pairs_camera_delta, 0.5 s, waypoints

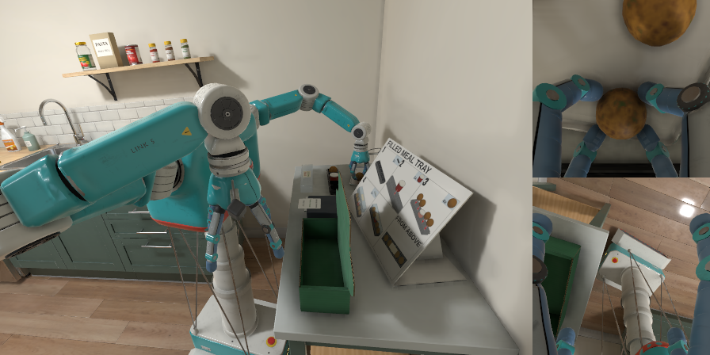R -40 101 447, 10 90 42, -82 -17 55, 126, tips 0 -73 123, 72 0 123, 0 72 123, -72 0 123. L 436 -10 1233, 11 90 42, 59 28 -76, 42, tips 0 27 123, 28 0 123, 0 -28 123, -28 0 123. Base. Camera 584, -11 -90 -42

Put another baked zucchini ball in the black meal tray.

R: position x=+0 y=+0 z=+0 index index_x=+0 index_y=+0 index_z=+0 ring ring_x=+0 ring_y=+0 ring_z=+0 | L: position x=+0 y=+2 z=+0 rotation rx=+0.0 ry=+0.0 rz=-0.1 grip=-22 thumb thumb_x=+0 thumb_y=-10 thumb_z=-2 index index_x=-12 index_y=+0 index_z=-3 middle middle_x=+0 middle_y=+12 middle_z=-3 ring ring_x=+12 ring_y=+0 ring_z=-3 | base forward=+0 left=+0 turn_left=+0.0
